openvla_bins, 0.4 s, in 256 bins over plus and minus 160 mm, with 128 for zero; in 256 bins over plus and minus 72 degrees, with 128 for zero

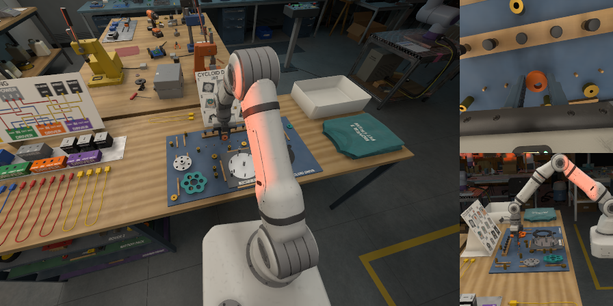R -29 -88 905, 0 61 79, 99 -12 10, 33. Base. Head -6 52. Camera 708, 0 -62 -79

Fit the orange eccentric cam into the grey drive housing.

157 145 78 128 168 180 0 128 128 128 128 128
